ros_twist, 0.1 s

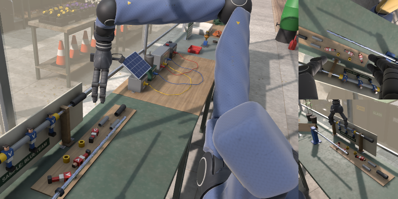R 513 -633 1198, 2 2 -100, -5 100 2, 119, tips 0 -74 177, 15 68 178, -15 68 178. Base. Camera 308 392 1739, 0 -88 -48, -99 -6 10

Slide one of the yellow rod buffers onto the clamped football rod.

twist: {linear: {x: 0.034, y: -0.044, z: -0.103}, angular: {x: 0.00, y: -0.12, z: 0.16}}
gripper: {position: 0.103}
thumb: {thumb_x: 0.000, thumb_y: 0.031, thumb_z: 0.002}
index: {index_x: 0.000, index_y: -0.038, index_z: 0.002}
middle: {middle_x: 0.000, middle_y: -0.038, middle_z: 0.002}
cmd_vel: {linear: {x: 0.000, y: 0.000}, angular: {z: 0.00}}
